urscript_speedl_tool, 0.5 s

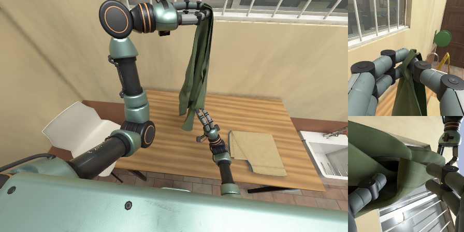R 120 477 346, -51 -67 54, 13 -68 -72, 50, tips 0 -34 145, 12 33 147, -12 33 147. L 82 130 439, 93 4 37, 37 0 -93, 0, tips 0 7 146, 12 -4 147, -12 -3 147. Base. Camera 831, 0 83 56, 100 0 0

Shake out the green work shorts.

speedl(in_tool([0.000, 0.002, 0.064, 0.00, 0.00, 0.00]), a=5) # right
rq_move(154) # right
set_thumb([0.000, 0.000, 0.000]) # right
set_index([0.000, 0.000, 0.000]) # right
set_middle([0.000, 0.000, 0.000]) # right
speedl(in_tool([0.000, 0.000, -0.001, 0.00, 0.00, 0.00]), a=5) # left
rq_move(255) # left
set_thumb([0.000, 0.000, 0.000]) # left
set_index([0.000, 0.000, 0.000]) # left
set_middle([0.000, 0.000, 0.000]) # left
set_base([0.000, 0.000, 0.000])
